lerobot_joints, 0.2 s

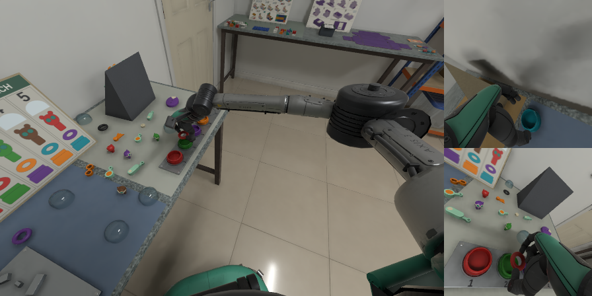R joints 86 28 -94 84 -118 46 -148, 587 -4 50, 0 1 -100, 82 57 1, 20, tips 16 22 107, 17 70 107, 6 44 65, -10 41 59, -21 40 53. L joints 78 106 -99 67 66 -58 86, 175 844 62, 0 0 -100, 34 -94 0, 65, tips 15 -7 124, 24 -87 125, 6 -87 125, -10 -40 66, -21 -39 60. Torso joints 243. Base. Head -14 42. Camera 134 -20 492, 63 -18 -76, -24 -97 3
{"right_j1.pos": 85.9, "right_j2.pos": 28.1, "right_j3.pos": -93.8, "right_j4.pos": 84.5, "right_j5.pos": -117.9, "right_j6.pos": 46.4, "right_j7.pos": -148.2, "right_grip.pos": 20, "right_thumb_x.pos": 16.5, "right_thumb_y.pos": 22.5, "right_thumb_z.pos": 106.6, "right_index_x.pos": 16.9, "right_index_y.pos": 70.3, "right_index_z.pos": 107.1, "right_middle_x.pos": 6.2, "right_middle_y.pos": 43.9, "right_middle_z.pos": 65.4, "right_ring_x.pos": -9.8, "right_ring_y.pos": 40.9, "right_ring_z.pos": 58.9, "right_little_x.pos": -21.2, "right_little_y.pos": 40.1, "right_little_z.pos": 53.4, "left_j1.pos": 78.4, "left_j2.pos": 106.4, "left_j3.pos": -99.0, "left_j4.pos": 67.0, "left_j5.pos": 65.6, "left_j6.pos": -58.4, "left_j7.pos": 86.0, "left_grip.pos": 67, "left_thumb_x.pos": 15.2, "left_thumb_y.pos": -7.1, "left_thumb_z.pos": 124.1, "left_index_x.pos": 23.6, "left_index_y.pos": -86.6, "left_index_z.pos": 125.3, "left_middle_x.pos": 6.4, "left_middle_y.pos": -87.0, "left_middle_z.pos": 125.0, "left_ring_x.pos": -9.9, "left_ring_y.pos": -40.3, "left_ring_z.pos": 66.2, "left_little_x.pos": -20.9, "left_little_y.pos": -38.9, "left_little_z.pos": 59.7, "t1.pos": 242.8, "forward.pos": 0.0, "left.pos": 0.0, "turn_left.pos": 0.0, "pan.pos": -14.0, "tilt.pos": 42.1}

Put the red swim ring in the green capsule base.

{"right_j1.pos": 84.4, "right_j2.pos": 27.8, "right_j3.pos": -94.5, "right_j4.pos": 83.5, "right_j5.pos": -119.5, "right_j6.pos": 44.8, "right_j7.pos": -147.8, "right_grip.pos": 5, "right_thumb_x.pos": 16.6, "right_thumb_y.pos": 25.2, "right_thumb_z.pos": 105.9, "right_index_x.pos": 16.8, "right_index_y.pos": 67.0, "right_index_z.pos": 106.1, "right_middle_x.pos": 6.2, "right_middle_y.pos": 43.9, "right_middle_z.pos": 65.8, "right_ring_x.pos": -10.0, "right_ring_y.pos": 41.2, "right_ring_z.pos": 59.0, "right_little_x.pos": -20.7, "right_little_y.pos": 40.1, "right_little_z.pos": 53.3, "left_j1.pos": 77.2, "left_j2.pos": 104.3, "left_j3.pos": -102.9, "left_j4.pos": 66.0, "left_j5.pos": 66.5, "left_j6.pos": -54.8, "left_j7.pos": 89.2, "left_grip.pos": 68, "left_thumb_x.pos": 15.2, "left_thumb_y.pos": -6.6, "left_thumb_z.pos": 124.0, "left_index_x.pos": 23.6, "left_index_y.pos": -87.0, "left_index_z.pos": 125.2, "left_middle_x.pos": 6.8, "left_middle_y.pos": -87.4, "left_middle_z.pos": 125.0, "left_ring_x.pos": -9.9, "left_ring_y.pos": -40.1, "left_ring_z.pos": 65.6, "left_little_x.pos": -20.6, "left_little_y.pos": -38.8, "left_little_z.pos": 59.8, "t1.pos": 242.7, "forward.pos": 0.0, "left.pos": 0.0, "turn_left.pos": 0.0, "pan.pos": -14.0, "tilt.pos": 42.1}
